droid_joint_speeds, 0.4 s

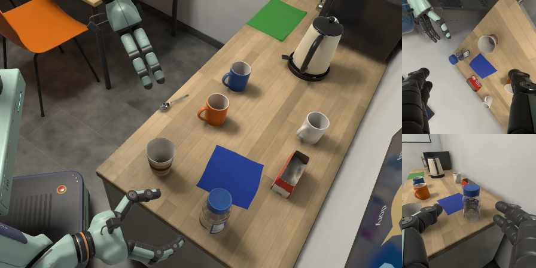R joints 32 18 -9 133 98 62 -92, 598 -394 182, 91 28 -30, 27 -96 -9, 106, tips 0 -65 177, 15 63 178, -15 63 178. L joints -24 21 7 96 -12 46 -66, 597 -83 360, 33 -54 -77, -5 81 -59, 152, tips 0 92 177, 15 -91 178, -15 -91 178. Torso joints 539. Camera 547 -678 941, 20 55 -81, 97 -20 11

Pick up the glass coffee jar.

[0.01, 0.57, 0.05, -0.36, 0.06, 0.19, -0.39, 0.30, 0.000, 0.000, 0.000, 0.000, 0.000, 0.000, 0.000, 0.000, 0.000, -0.33, 0.51, 0.02, -0.68, -0.83, 0.57, -0.81, 0.00, 0.000, 0.000, 0.000, 0.000, 0.000, 0.000, 0.000, 0.000, 0.000, 0.000]
